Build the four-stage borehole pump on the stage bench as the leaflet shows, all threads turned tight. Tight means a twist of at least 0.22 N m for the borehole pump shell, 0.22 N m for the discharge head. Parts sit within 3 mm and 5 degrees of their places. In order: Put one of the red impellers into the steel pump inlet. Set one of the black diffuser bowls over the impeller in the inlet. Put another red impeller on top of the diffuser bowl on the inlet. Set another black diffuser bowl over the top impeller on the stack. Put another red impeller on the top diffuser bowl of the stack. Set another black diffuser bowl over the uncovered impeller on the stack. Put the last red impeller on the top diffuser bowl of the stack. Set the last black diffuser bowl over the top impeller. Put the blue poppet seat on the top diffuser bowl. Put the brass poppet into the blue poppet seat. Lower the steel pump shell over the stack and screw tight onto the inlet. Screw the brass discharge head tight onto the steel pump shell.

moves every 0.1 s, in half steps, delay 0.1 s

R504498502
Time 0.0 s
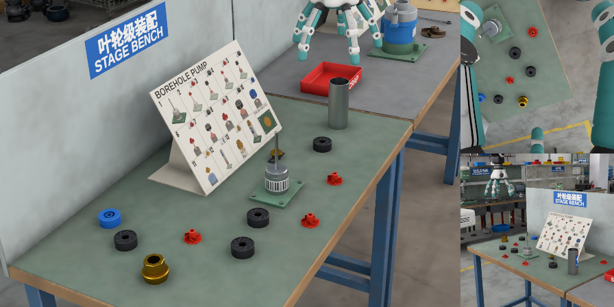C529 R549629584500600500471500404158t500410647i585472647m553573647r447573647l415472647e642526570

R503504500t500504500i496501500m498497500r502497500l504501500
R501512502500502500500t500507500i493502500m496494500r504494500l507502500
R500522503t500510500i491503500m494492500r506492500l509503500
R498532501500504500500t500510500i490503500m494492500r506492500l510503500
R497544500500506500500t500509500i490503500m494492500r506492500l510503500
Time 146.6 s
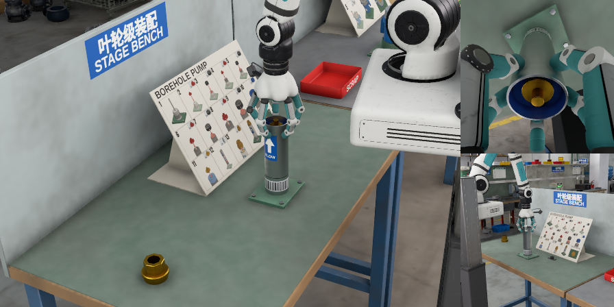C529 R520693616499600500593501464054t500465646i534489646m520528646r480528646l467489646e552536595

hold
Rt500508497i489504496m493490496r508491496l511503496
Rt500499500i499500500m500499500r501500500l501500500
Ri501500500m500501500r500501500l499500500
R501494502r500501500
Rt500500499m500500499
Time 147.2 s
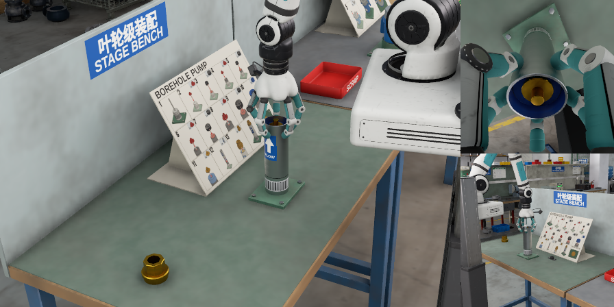C529 R520693616499600500593501463057t500463646i535488647m521530647r479529647l465488647e552536595

R503496500500496500500t500499500i501500500m501500500r500500499l500500499
R503498500500470500500t500495500i505498500m503504500r497503500l496498500
R503498500500440500500t500494501i506498500m505506500r496506500l494498500
R503500500500416500500t500496500i504499500m504504500
R502500499500402500500m502502500r498503500l497499500
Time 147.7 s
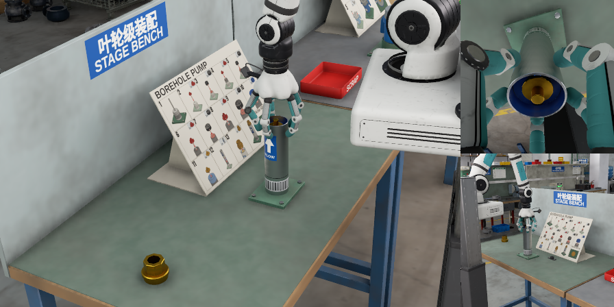C529 R520692616499600500600501494068t500458647i540487647m524534647r476533647l461487646e553536594

R502498499500396500500
R503498500500396500500
R503498500500396500500
R503498500500396500500
R501498502500396500500
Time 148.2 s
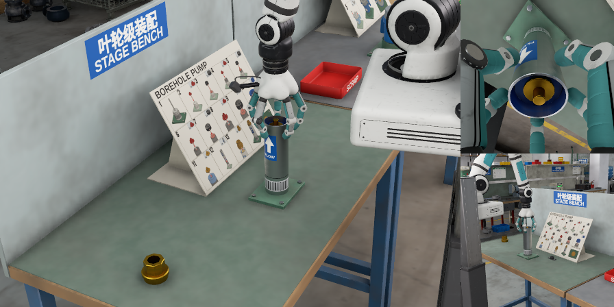C529 R520692616500600500560500580070t500457646i540487647m526535647r475535647l459486646e553536594

R501500502500396500500
R503500500500396500500
R503498500500396500500
R503498500501394502500
R503498500501394502500
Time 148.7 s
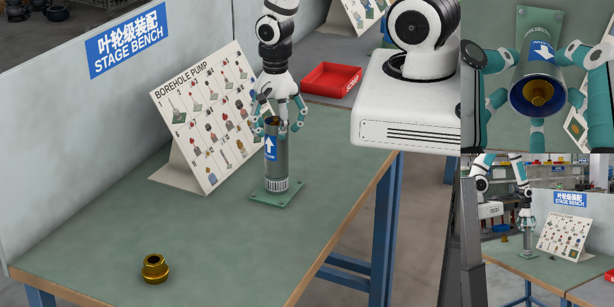C529 R520692616500600500466500594070t500457646i540487647m526535647r475535647l459486646e552536595

R503498500500396500500
R502498499500396500500
R502500499500396500500
R503500500500396500500
R501498502500396500500
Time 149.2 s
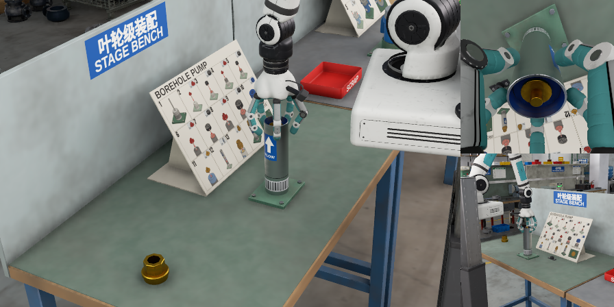C529 R520693616499600500403499522070t500457646i540487647m526535647r475535647l459486646e553536594

R501498502500396500500
R503498500501396502500
R503498500501396502500
R503498500502396499500
R503500500502396499500
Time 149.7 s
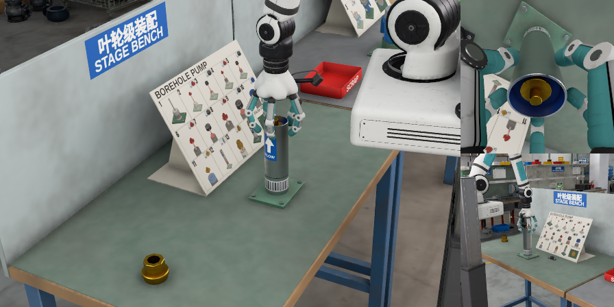C529 R520692616499600500428499430070t500457646i540487647m526535647r475535647l459486646e553536595

R502500499501396502500
R502498499501396502500
R503498500500394500500
R503498500500394500500
R501498502500396500500
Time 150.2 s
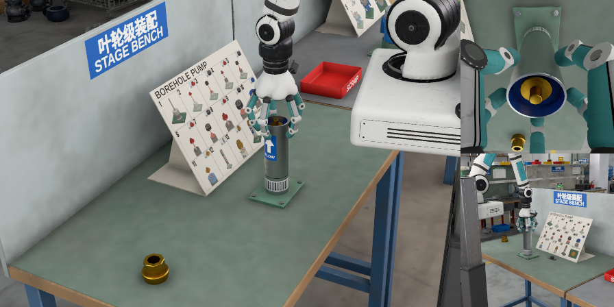C529 R520692616499600500520500402070t500457646i540487647m526535647r475535647l459486646e553536594

R501498502500404500500
R503500500500440500500
hold
hold
R503498500501500502500
